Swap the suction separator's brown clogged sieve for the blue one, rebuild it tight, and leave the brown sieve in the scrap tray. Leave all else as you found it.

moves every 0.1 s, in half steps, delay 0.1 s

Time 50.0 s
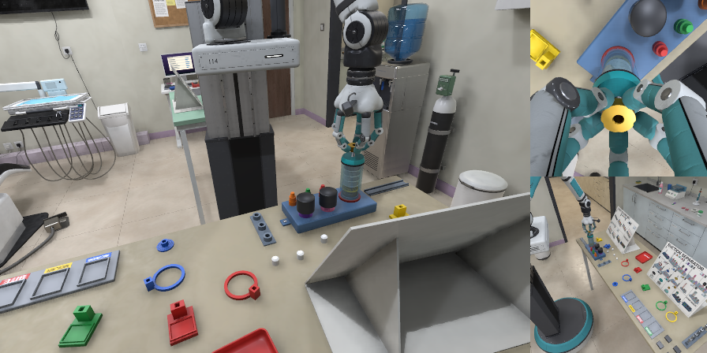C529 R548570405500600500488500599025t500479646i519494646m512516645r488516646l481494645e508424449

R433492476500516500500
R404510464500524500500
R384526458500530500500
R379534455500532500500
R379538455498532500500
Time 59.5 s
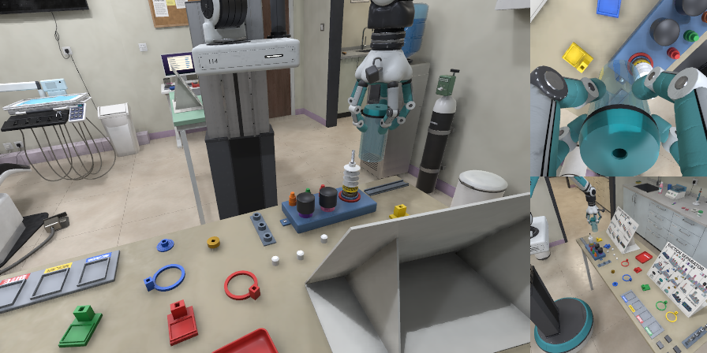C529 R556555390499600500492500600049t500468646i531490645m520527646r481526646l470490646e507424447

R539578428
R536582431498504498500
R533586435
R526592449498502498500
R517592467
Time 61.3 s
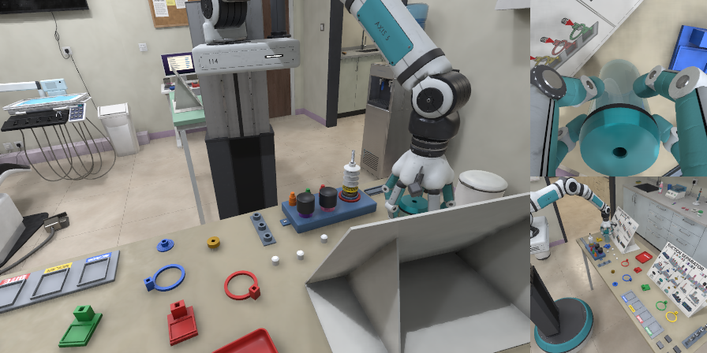C529 R569596365500600500496500600053t500467646i533489646m521528646r480528646l468490646e520469427

R498484502t500499500i501500500r499500500l499500500
R498470502t500495500i504498500m503503500r497503500l495498500
R497456503t500491501i510497500m506508500r494507500l489496500
R497440503i508497500m505507500r495507500l491497500
R496436501t500495500m502504500r497504500
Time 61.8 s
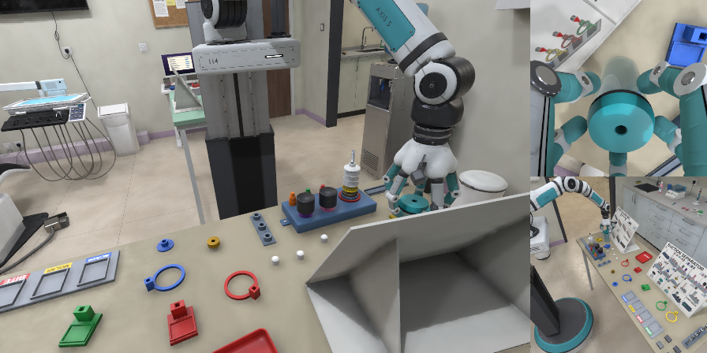C529 R569589365500600500496500600065t500460646i539488646m525533646r476532646l461487646e519464428

R496458501
R497484503r500501500
Rt500499500
hold
R497494503t500501500m499499500r501499500l501501500
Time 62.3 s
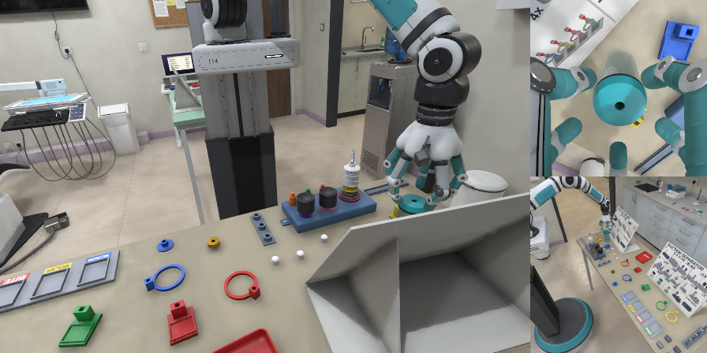C529 R569582365500600500496500600072t500456646i542486646m526536646r474535646l458486646e518458429

R491476516t500505500i496501500m497496500r503496500l505502500
R481456533t500508500i493502500m495493500r505493500l508503500
R466448561500498500500t500510500i490503500m494492500r506492500l510503500
R451452585500496500500t500510500i490504500m494491500r507491500l511503500
R446458598500496500500t500511500i490504500m493491500r507491500l511503500
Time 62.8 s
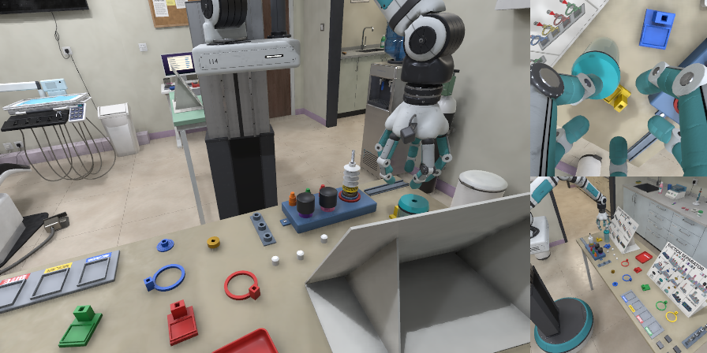C529 R564573374500600500495500600054t500466646i534489646m521529647r479528646l466489647e515446433

R444466600500496500500t500511500i490504500m493490500r507491500l511504500
R444476600502494502500t500504500i490503500m497496500r503496500l505502500
R446486596502494502500t500504500i496501500m497496500r503496500l505502500
R459502575i496501500m498497500r502497500l504501500
R472522549500498500500t500504499i496501498m496495498r504495498l506502498
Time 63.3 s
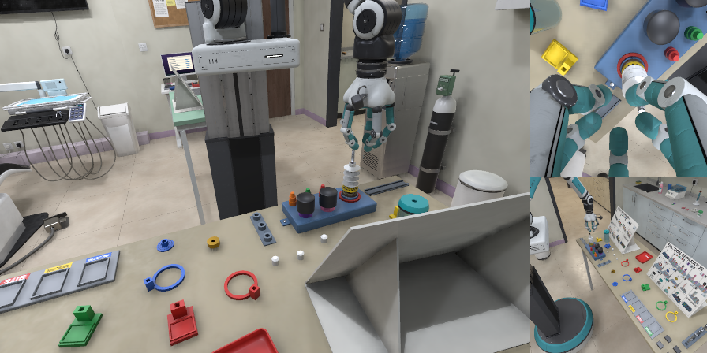C529 R550567401500600499490501600031t500477646i522493646m514519647r486519647l478493647e508425447

R485554524t500500501i499500500m499499500r501499500l502500500
R493574508502498502500t500501500i498501500m498497499r502498499l503501499
R498562500t500506497i492503496m495492495r505492495l509503495
R498538500t500501500i501500500m501500500r499500500l499500500
R497516503i502499502m502503502
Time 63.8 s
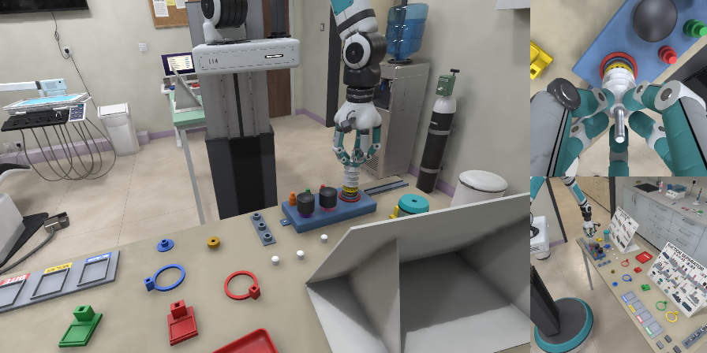C529 R548581405499600501489499599017t500482645i516495644m509512644r491513644l485495644e512431444

Rt500497502
Ri501499501
Rr500501501
Rt500502500i498501500m499498500l500500501
Rt500505500i495502500m497496500r503497501l504501501
Rt500505500m497495500r503496500
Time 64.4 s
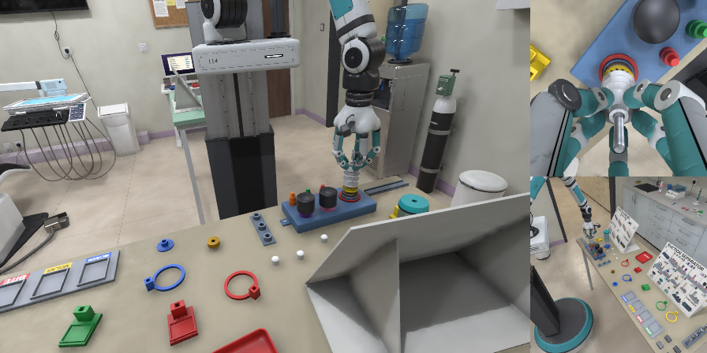C529 R548583405500600500489500599024t500480647i519494647m512516647r488517647l480494647e513432443

Rt500504500i495502500r503495500l505502500
Rt500503499i495502498m497495498r503496498l505502498
Rt500507496i490503495m493491494r506492495l511503494
Rt500509494i487504491m491489491r508490492l514504491
Rt500508496i489503494m493492494r506491494l510503494
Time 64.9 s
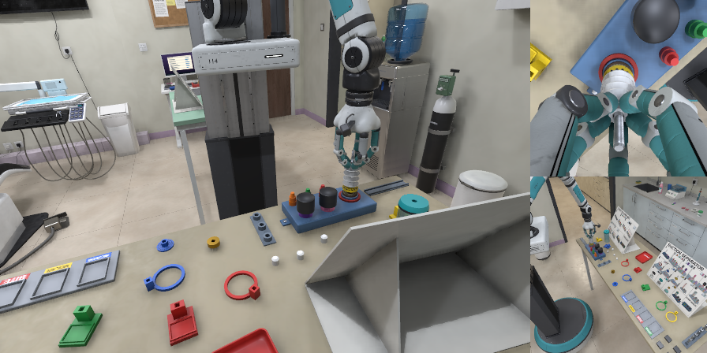C529 R548582405500600500489500599013t500486646i514496646m508511646r491512646l486496646e513432443

Rt500508496i489504493m493491494r507490493l510503494
Rt500509495i488504493r508490492l511504493
Rm493490493l511504494
R498496502r508489492
R498478502l511503494
R498454502
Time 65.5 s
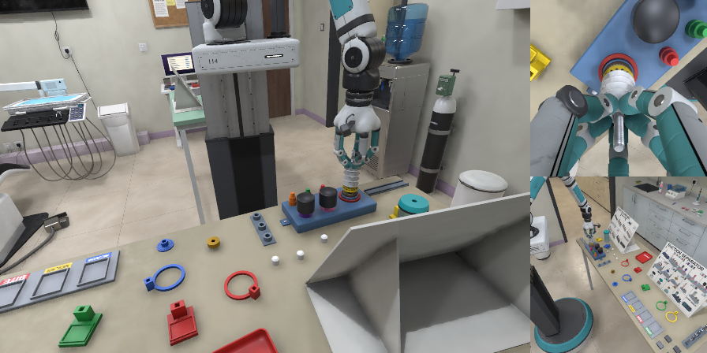C529 R548582405500600500489500599011t500486646i513496645m508511645r492511645l486496645e513432443

R496434501
R500428500
R515448495500498500500
R538478485500496500500
R566512473500494500500
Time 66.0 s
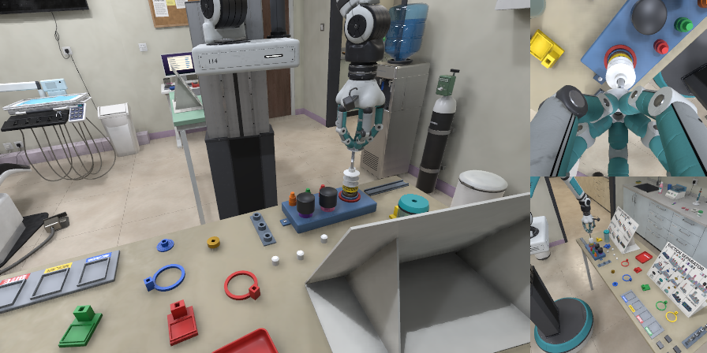C529 R549568405500600500488500599011t500486646i513496645m508511645r491511645l486496645e508423449

R588538464500492500500
R596552460500492500500
R598558460500492498500
R596562462500492498500
R592564463498494498500
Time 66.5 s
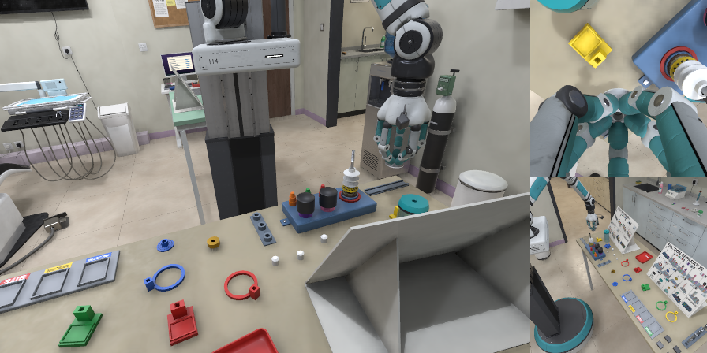C529 R573578394499600501482499598011t500486646i513496645m508511645r491511645l486496645e521442443

R584566465498494498500
R577568469
R562574476499496496500
R547580481
R532574487t500510494i488505493m494490494l510502495
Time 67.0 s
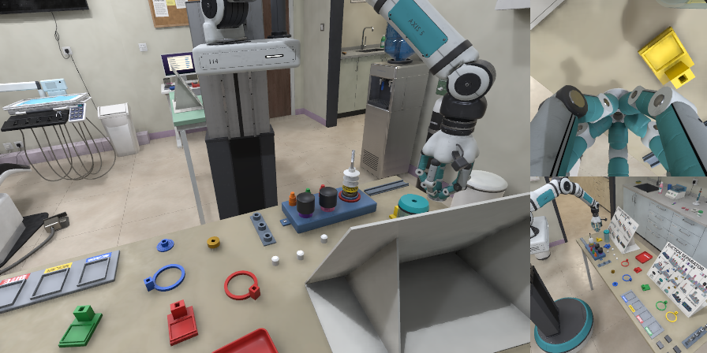C529 R596598385499600501476499597011t500486646i513496645m508511645r491511645l487496645e533474438

R513556495
R500534500
R496518501
R496510501
hold
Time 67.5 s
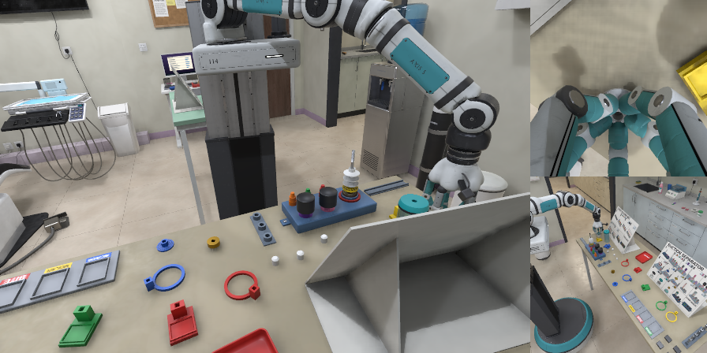C529 R600612383500600500476500597011t500486646i513496645m508511645r491511645l486496645e534493438

hold
R498498502500498500500t500508495i491504494m495492495r507491494l508502496
Rt500503498i496502498m498497498r503497498l503501498
Rt500499500i501500500m500501500r500501500l499500500
hold
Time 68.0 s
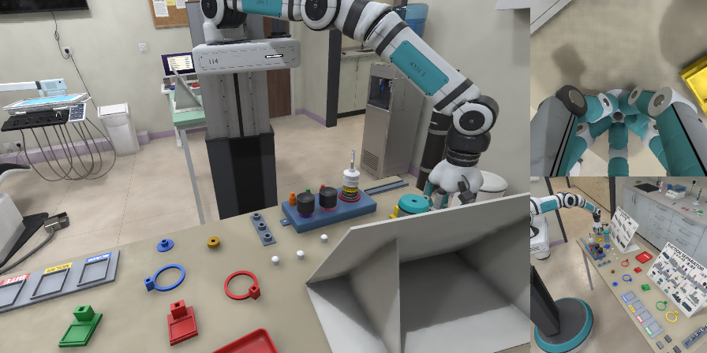C529 R600612383500600500475500597012t500486646i513496646m508511646r491512646l486496645e533494438

Ri501500500m501501500r499500500
Rt500499500i501500500r499500500l499500500
Rt500497500i502499500m502502500r498502500l497499500
Rt500494500i505498500m504505500r497505500l494498500
Ri505498500
Rm502504501l497499501
R497492503t500500501i502500501m501501501r500501501l500500501
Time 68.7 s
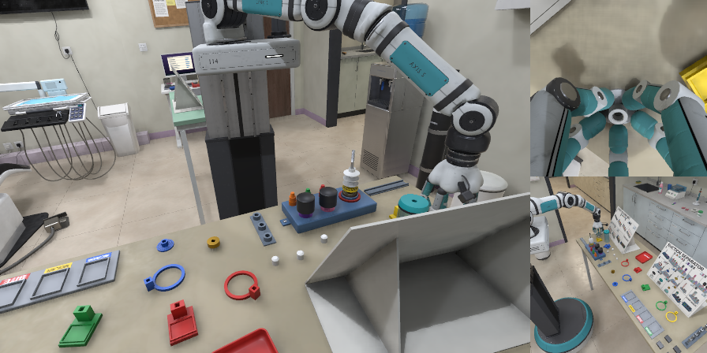C529 R600612383500600500475500597025t500479646i519494646m512516646r488517646l480494646e534494438

R497472503
R495448503l501500500
R481428508
R466418514
R451414521500502500500
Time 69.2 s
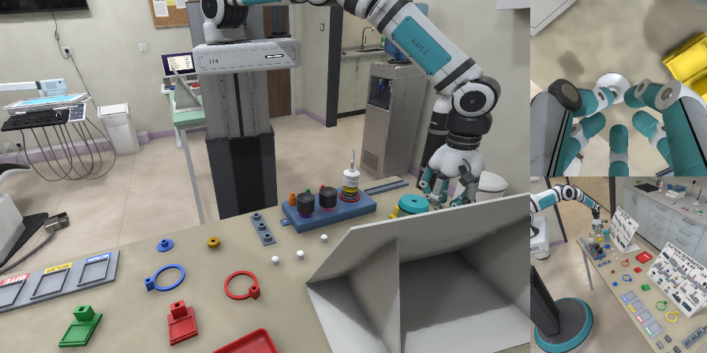C529 R598601384500600500475500597026t500479647i520494647m513517647r488517647l480494646e534482438

R435420529500504502500
R421424532500506502500
R410424536500506502500
R402424540500508502500
R399428543502508500500
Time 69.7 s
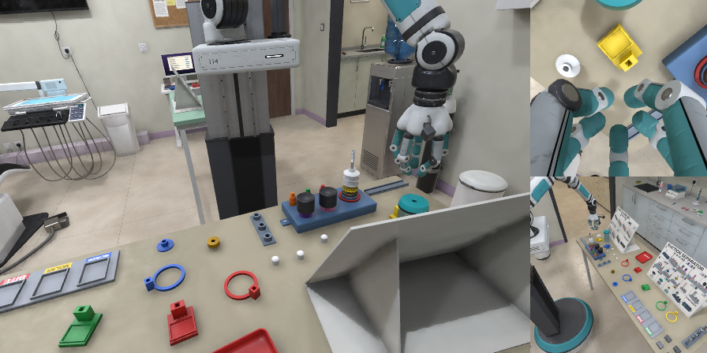C529 R578579392500600499480501598026t500480647i520494647m513517647r488517647l480494646e525448441

R397436543502508500500
R397446543500510502500
R404464540501510504500
R427498531502506502500
R455538518502504502500
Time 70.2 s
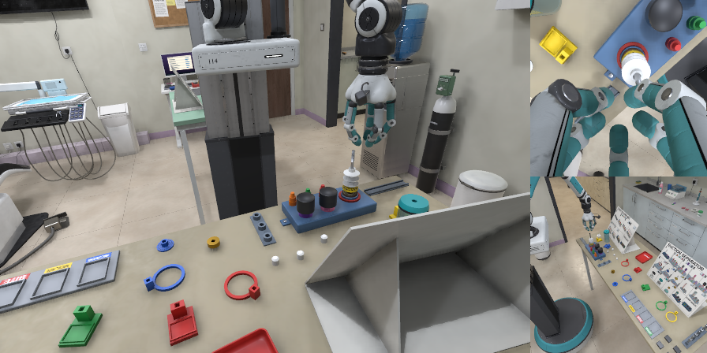C529 R552566404501600499488501599026t500480647i520494647m513517647r488517647l480494646e509424450

R479580507500502502500
R494596501
R498574500
R497542503
hold
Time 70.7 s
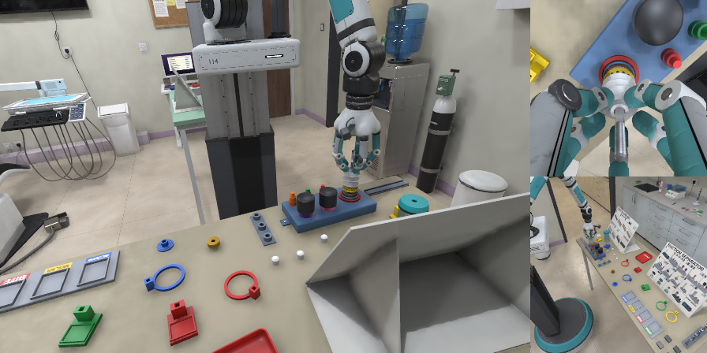C529 R548585405500600500489500599026t500480647i520494647m513517647r488517647l480494646e513433443

R498500502
R498498502
hold
hold
Rt500501500i499500500m499500500r500499500
Rt500505500i496501500m497497500r502496500l504501500
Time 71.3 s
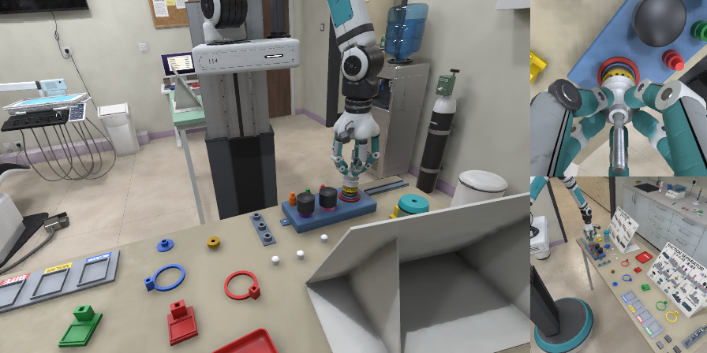C529 R548587405500600500489500599026t500480647i520494647m513517647r488517647l480494646e514435442

Rt500506500i495501500m497496500r503496500
Ri495501500m497496500r503495500l505501500
Rt500503498i495501498m498497498r503496498l504501498
Rt500507496i490503495m494492495r507491494l509503495
Rt500510495i486505492m492489493r509488492l512504493
